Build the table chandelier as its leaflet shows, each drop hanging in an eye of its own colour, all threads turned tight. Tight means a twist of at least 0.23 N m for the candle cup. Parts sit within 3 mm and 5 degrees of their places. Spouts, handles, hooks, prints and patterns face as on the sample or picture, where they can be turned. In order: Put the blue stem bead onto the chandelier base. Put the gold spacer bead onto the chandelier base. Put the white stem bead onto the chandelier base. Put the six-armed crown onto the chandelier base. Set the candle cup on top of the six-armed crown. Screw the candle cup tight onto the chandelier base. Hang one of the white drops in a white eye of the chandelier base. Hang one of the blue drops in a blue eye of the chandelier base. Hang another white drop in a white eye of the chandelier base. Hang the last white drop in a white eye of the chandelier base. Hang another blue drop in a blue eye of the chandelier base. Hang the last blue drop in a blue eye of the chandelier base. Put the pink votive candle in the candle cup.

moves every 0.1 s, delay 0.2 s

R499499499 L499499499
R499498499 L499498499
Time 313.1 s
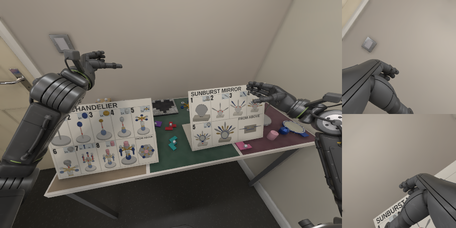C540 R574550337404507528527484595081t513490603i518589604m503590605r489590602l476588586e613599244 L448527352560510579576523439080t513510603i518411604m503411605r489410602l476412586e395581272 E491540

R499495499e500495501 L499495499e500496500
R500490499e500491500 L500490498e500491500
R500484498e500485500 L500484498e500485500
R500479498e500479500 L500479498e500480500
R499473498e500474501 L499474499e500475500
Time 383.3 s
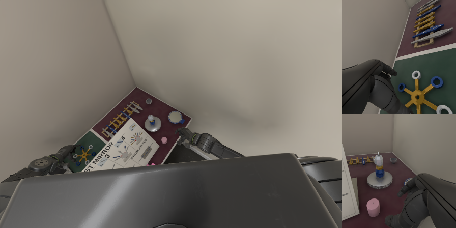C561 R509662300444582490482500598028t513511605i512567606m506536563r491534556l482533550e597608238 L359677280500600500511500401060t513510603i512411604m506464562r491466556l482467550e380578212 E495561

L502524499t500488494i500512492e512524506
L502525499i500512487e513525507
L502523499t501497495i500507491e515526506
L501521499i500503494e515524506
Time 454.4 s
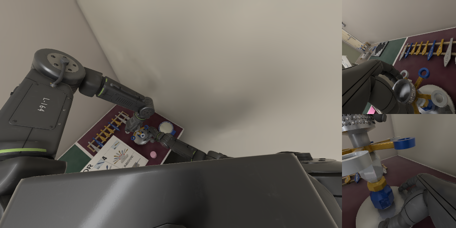C561 R456686312424564489485500599047t519499605i516581606m505537561r492534554l482533549e544620256 L449650311500600500592500539050t512494605i520431606m505431606r492466549l482466544e426550306 E495561

L501500499500425500500l500500501e467512485
L501500500500424500500r500500502l500500501
L501500500500423500500l500500501e458508477
L501499500500423499500l500500501e452511470
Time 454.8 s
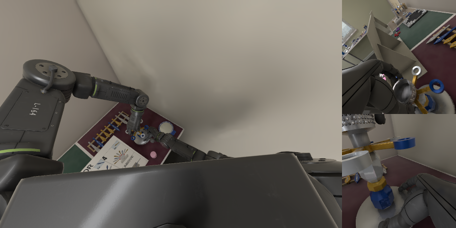C561 R456686312424564489485500599047t519499605i516581606m505537561r492534554l482533549e544620256 L449650310500600501539499592055t512495604i520427606m505427606r491466554l482467548e418555302 E495561

L501499500500423499500l500500501
L501499500500423499500l500500501
L501499501500423499500
L500499501500423499500
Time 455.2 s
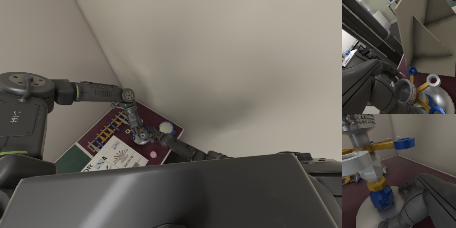C561 R456686312424564489485500599047t519499605i516581606m505537561r492534554l482533549e544620256 L450650310499600501459499591055t513495604i520427606m505427606r491467555l482467549e404558294 E495561

L500499501500423499500e459501454
L500499501500427499500e466498459
L501498500501446498500
L502498500501468497500
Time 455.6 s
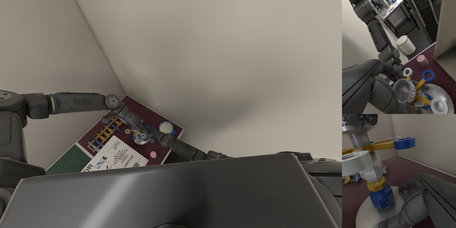C561 R456686312424564489485500599047t519499605i516581606m505537561r492534554l482533549e544620256 L450651311498600500405498532055t513495605i520427606m505427606r491467555l482467550e390559282 E495561

hold
hold
hold
L501499499
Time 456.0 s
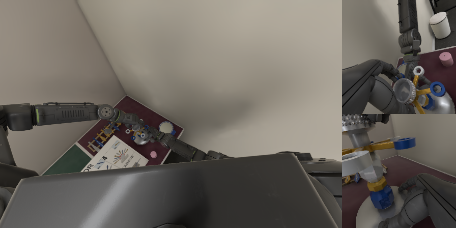C561 R456686312424564489485500599047t518499605i516581606m505537561r492534554l482533549e544620257 L450650312499600500401499487055t513495605i520427606m505427606r491467555l482467550e384558275 E495561

hold
hold
L501500499500502500500t500497500i500502500m500503500
L501500499500503500500t500495500i500504500m500505500
hold
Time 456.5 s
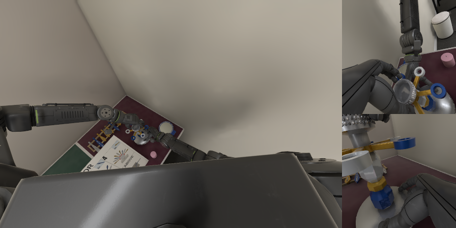C561 R456686312424564489485500599047t518499605i516581606m505537561r492534554l482533549e544620256 L450650311500600500401500485055t513495605i520427606m505427606r491467555l482467550e384558274 E495561

L501500500500503500500t500495500i500504500m500505500
L501500500500506500500t500496500i500504500m500506500
L501500499500514501500t500501500i500504500
L501500499500533501500t500501500i500505500m500506500
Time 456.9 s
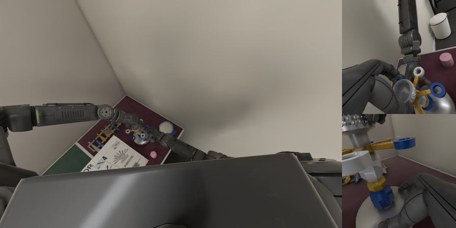C561 R456686312424564489485500599047t518499605i516581606m505537561r492534554l482533549e544620256 L450650311500600500401500488045t513490605i520431606m505433606r491467555l482467550e384558274 E495561

L501500499500552501500i500505500m500501500
L501500498500566500500i500503500e528513531
L501500498499573499500t500487499i499506499m500507498r500500499
L500499498499576499500t502474495i499512498m500513496r500500498l501500498
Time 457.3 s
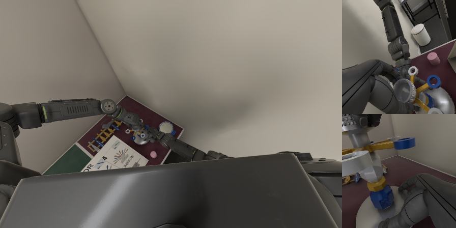C561 R456686312424564489485500599047t518499605i516581606m505537561r492534554l482533549e544620257 L450651311499600500403499523042t513491605i520435606m505436606r491467555l482467550e386561277 E495561

L500499499499577500500t503465490i498517496m500518494r500500497e545503541
L500499499499577500500e549492542
L500499499500577501500t503465489i498518495m500519493r500500498l500500498e553480543
L499499499500577501500t502465489r500500498e552478538
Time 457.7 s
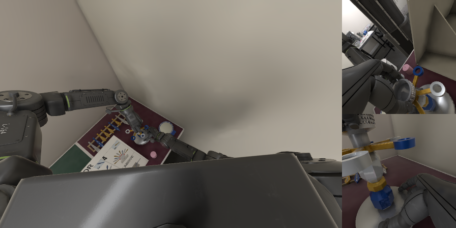C561 R456686312424564489485500599047t518499605i516581606m505537561r492534554l482533549e544620256 L450651310500600501449500586038t513488605i520437605m505438605r491467553l482467548e397564287 E495561

L499499500500577501500r500500498l500500498e553474534
L499499500500577501500r500500498l501499498e548476527
L498499501500577502500
L499499501500578502500t500465488r500500498l500499498e537479516
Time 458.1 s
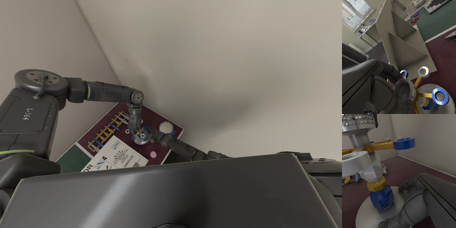C561 R456686312424564489485500599047t518499605i516581606m505537561r492534554l482533549e544620256 L450651310501600501528499596037t515488605i521437605m505438605r492467551l482467546e413559299 E495561

L499499501500574501500
L500499501500555501500
Lt500465489r500499499l500499499
L500499501500514500500t499468491i498517496m500516494r500499499
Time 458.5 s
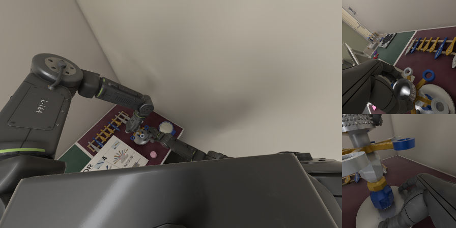C561 R456686312424564489485500599047t519499605i516581606m505537561r492534554l482533549e544620256 L449651311500600500589500546037t515488604i521437605m505438605r492467549l482466544e424552305 E495561

Lt499465489i498518495m500518493
L500499500500502500500r500499499
hold
Lt499473493i498514497m500514495
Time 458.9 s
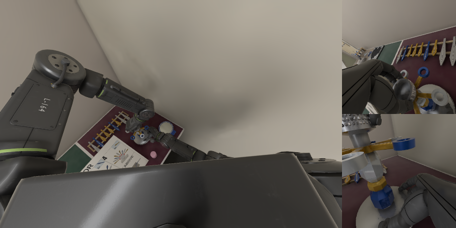C561 R456686312424564489485500599047t519499605i516581606m505537561r492534554l482533549e544620256 L449651311500600500596500529037t515488605i521437605m505438605r492466548l482465543e427550306 E495561

L501499500501499500500t499491499i499505499m500505499
L501499500501498500500t500501500i500499500m500499500r500501500
Lt500501500i500499500m500499500
L500499500500497500500t500502500i500499500m500499500
L500499499500493500500t500502500i500498500m500499500
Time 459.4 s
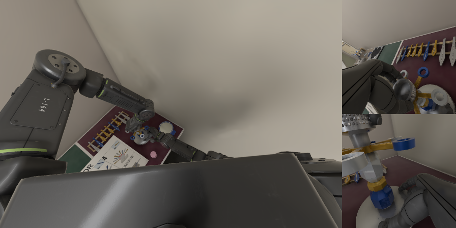C561 R456686312424564489485500599047t519499605i516581606m505537561r492534554l482533549e544620256 L449651311500600500596500529039t515488605i521436605m504437606r492465548l482465543e427550306 E495561

L500499499500485500500t500505500i500495500m501495500r500500501l500501501
L500499499500467500500t499507500i500491500m501490499r500500502l500500502e489507496
L500499499500448499500t498504500i499494500m501492499r500500504l500501503
L500500499500434499500e477513491
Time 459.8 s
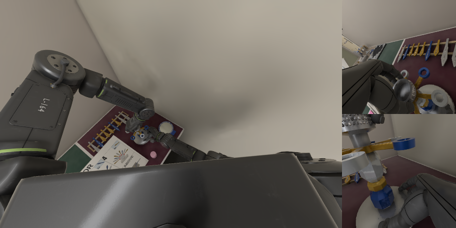C561 R456686312424564489485500599047t519499605i516581606m505537561r492534554l482533549e544620256 L449650311500600500593500536045t515491605i521433606m504434606r492466548l482465543e426551306 E495561

L501500499500427500500t499499500m500499500l501502504
L501500499500424500500m500501500r500500502
L502499500500424500500l500501503e461511480
L501499500500423499500r500500502e458507477
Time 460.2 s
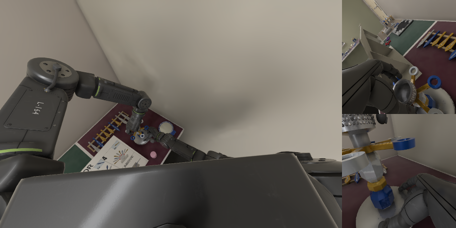C561 R456686312424564489485500599047t519499605i516581606m505537561r492534554l482533549e544620256 L449651310500600500556500583056t513495605i520427606m505426605r492466552l482466547e420554303 E495561

L501499500500423499500r500500502
L501500501500423499500e450510464
L501499501500423499500r500500502
L500499501500423499500e451503457
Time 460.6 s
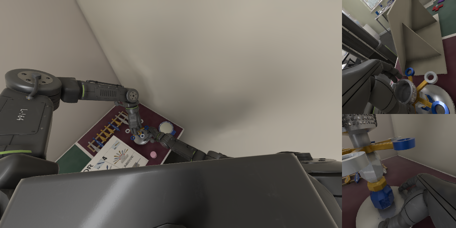C561 R456686312424564489485500599047t519499605i516581606m505537561r492534554l482533549e544620256 L450651310500600501478499598055t513495605i520427606m505427605r492466554l482467549e408557297 E495561

L500499501500423499500
L500499501500423499500e460497457
L500499501501427499500e467497461
L501498500501446498500
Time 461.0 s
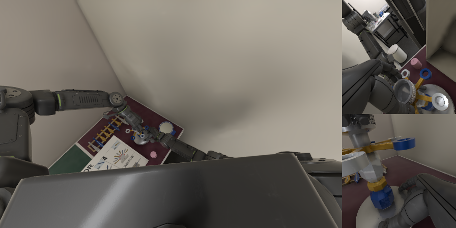C561 R456686312424564489485499599047t519499605i516581606m505537561r492534554l482533549e544620256 L450651311499600500419499559055t513495605i520427606m505427605r492466556l482467549e393559285 E495561

L503497500501468497500
hold
hold
hold
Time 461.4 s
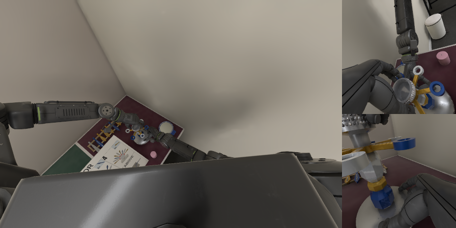C561 R456686312424564489485500599047t519499605i516581606m505537561r492534554l482533549e544620257 L450650312499600500401499489055t513495605i520427606m505427605r492466556l482467549e385557276 E495561

hold
hold
L500500499500502500500t500498500i500502500m500503500
L500500499500503501500t500496500i500504500m500505500
Lm500505500
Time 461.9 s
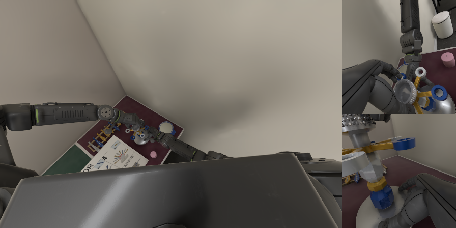C561 R456686312424564489485500599047t519499605i516581606m505537561r492534554l482533549e544620256 L450650311500600500401500484055t513495605i520427606m505427605r492466556l482467549e384557275 E495561

L501500499t500496500i500504500m500505500
Lt499496500i500505500m500505500
L501500499500501500500t499496500i500505500m500505500
L501500499500506500500t500501500i500505500m500505500
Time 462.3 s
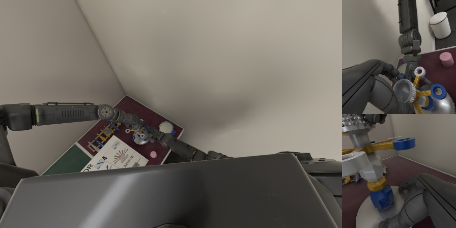C561 R456686312424564489485500599047t519499605i516581606m505537561r492534554l482533549e544620256 L450650311499600500401500487047t513491605i520431606m505432605r492466556l482467549e385557275 E495561

L501500499500513500500i500506500m500505500
L501500499500525500500i500506500m500499500
L500500499500535500500t500493499i500503499m500503499
L500500499500543500500t501479497i499509498m500509497r500500498l501500499
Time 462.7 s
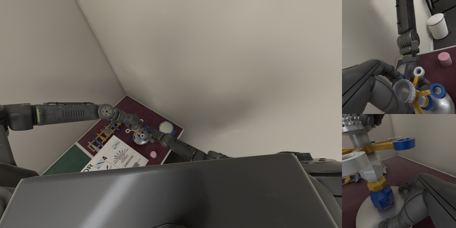C561 R456686312424564489485500599047t519499605i516581606m505537561r492534554l482533549e544620256 L450650311499600500400499492042t513491605i520436606m505437605r492466556l482467549e385558275 E495561

L499499498500546500500t502468492i498515496m500515495l501500498e519509521
L500499498499548500500t501467491i498519495m500516494r500500497
L500499498499548500500t500466490i499521494m500518494l501500498
L500499497499549500500t499467490r500500498l501500498e527502527
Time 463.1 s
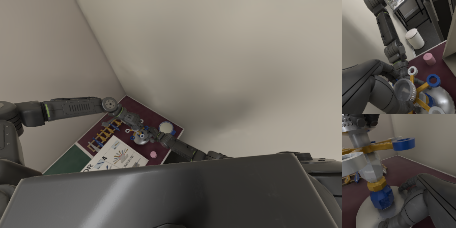C561 R456686312424564489485499599047t519499605i516581606m505537561r492534554l482533549e544620256 L450651311499600501405499531038t515488604i519436605m505438605r492466554l482467549e388562279 E495561

R501504498499499499500 L500499498500549500500r500500498
L499499498500549500500i498520495r500500498l500500498
L499499498500546501500e528499524
L499499499499534501500t495466489m501516494r500500498l500500498
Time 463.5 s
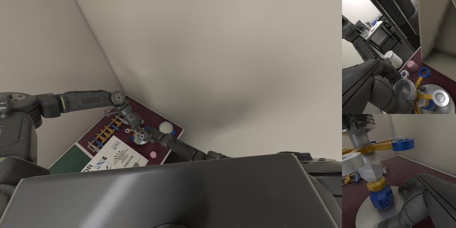C561 R456686312424564489485499599048t519499605i516581606m505537561r492534554l482533549e543620256 L450651311500600500433500574037t516488605i520437605m504439605r492466552l483467546e396564286 E495561

L498499499499521501500
Lt490466489m501515494r500500498l500499499
hold
Lt489466489r499499498l500499499
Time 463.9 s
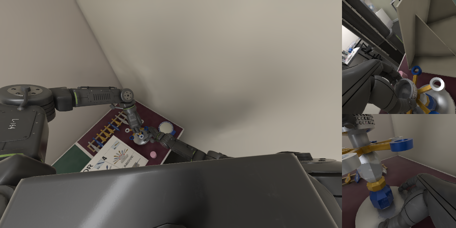C561 R455686312424564489485499599048t518498605i516581606m505537561r492534554l482533549e543620256 L450651310500600500467500594036t521488604i519438605m504440605r492467550l483467544e402564292 E495561

hold
L499499500501503500500t488466489l500499499
L499499499501518500500t487466488r500499499e513493511
L499499499500535500500e523487518
L499499500500549500500t487465488i500519495r500499500e537481527
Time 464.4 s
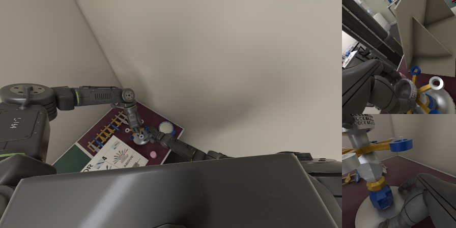C561 R455686312424564489485499599048t518498605i516581606m505537561r492534554l482533549e544620256 L450651310500600500470500595037t520488605i519438605m504440605r491466548l482466543e403563293 E495561

L499499500500555501500
L499499500500558501500t486465488r500499500e538481523
L499499500500557501500e537480520
L500499500500543501500
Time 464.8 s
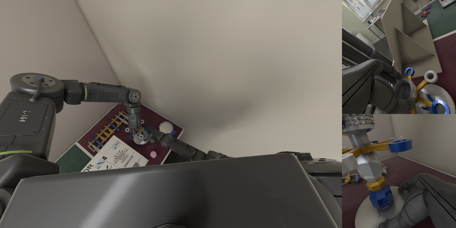C561 R456686312424564489485499599048t518498605i516581606m505537561r492534554l482533549e544620256 L449651310500600500510500599037t519488604i520438605m504440605r492465547l482465543e412559299 E495561

hold
L501499500500513500500
Rt496502500i497497500m500500499
Rl500500499
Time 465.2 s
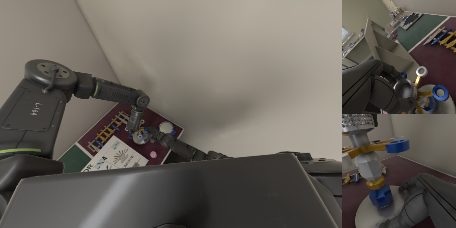C561 R456686312424564489485499599049t517498605i516582605m505537561r492534554l482533549e544620256 L449651310499600501552500585036t523488604i520438605m503441605r492464547l482465543e420554303 E495561

Rr500500499
Ri498496501m500500499 Lt489470492i499513497m501511496
Rt496500500i498498501 Lt494491499i500505499m501504499
Rt496497500i498501501m500500501r500500501l500500501 L502498498t500501500i500499500m500499500
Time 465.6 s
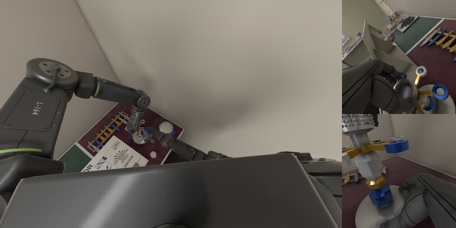C561 R456686312424564489485499599049t516498605i516582605m505537561r492534554l482533549e544620256 L449651311499600500557500582035t523488604i520438605m503441605r492464547l482465543e421554303 E495561

Rt496495500i498503500m500500502 Lt498502500i500499500
Rt496494499i498503499r500500502 Lt497502500i500498500m500498500
Rt496495499i498503499 Lt497502500i500498500m500497500
Rt496496499i497503499l501499501 L501499499500499500500t496504500i500495500m500493500r500500501l500500501
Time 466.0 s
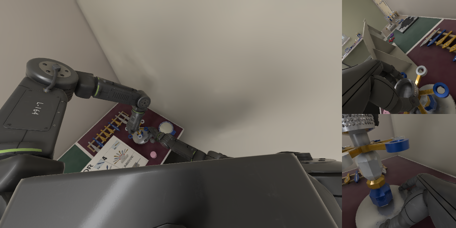C561 R456686312424564489485499599051t516497605i516583606m505537561r492534554l482533549e544620256 L449651310500600500558500581039t526490604i521436606m503440605r492464547l482465543e421554303 E495561

Rt496497499 L500499499500493500500t492508500i500490500m501488500r500501504l501502502
R500502499t496498499 L500499500500483500500t490507500m501488500r500501503l500501504
R504495499i496502499 L499499500500465500500t492503500r500501505l500501503e484505493
R508487500 L500499500500448500500m501496500r500501504
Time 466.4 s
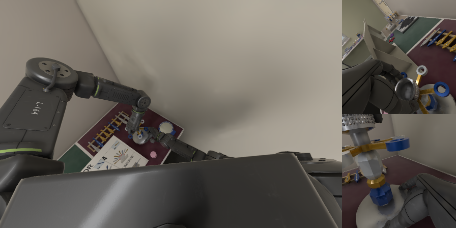C561 R456686312424564489485499599056t513492604i516585606m505537562r492534555l482533550e544620256 L449650310500600500557500582049t522494604i521431606m504433605r492465549l482466544e420554303 E495561

R517478501501499498500t498500500i495502499 L500499499500436500500t498498500r500501504l500500503e468506484
R525469501504498497500t501501501 L501498499500430500500r500500502
R537461499507497495500t502502501i500499500 L501497499500428500500r500500502
R546455497511496493500e557498486 L500497499500427499500r500500501l500500501
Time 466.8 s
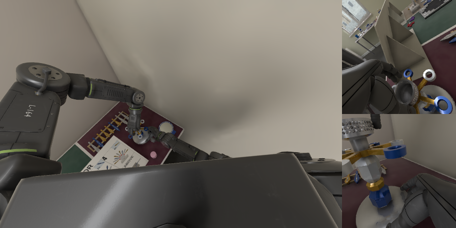C561 R457684312424564488485500599058t511491604i513587605m505537562r492534555l483532550e548621254 L449650310499600500525500597059t514498604i521426606m505425605r492466553l482467547e414556300 E495561

R552451495514495492500e562495485 L500497499500427499500e448510458
R555448493516494491500i501500500 L500496499500430499500l501501501
R556447491517494490500 L500490499500448499500t499500500
R556447490518495490500 L500483499500468499500
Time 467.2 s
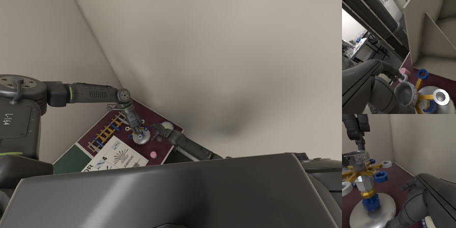C561 R469673312429570491481494598056t512493604i512585605m505537562r492534555l483532550e563621249 L449650310499600500451499587059t513497604i521425606m505425605r492466556l482467549e400557291 E495561

R556447489518495490500 L503480498499481500500
R557447489518496491500 L506481497499485500500
R557447489519496491500 L510482494497482501500
R556448488518497492500 L512483492497478501500
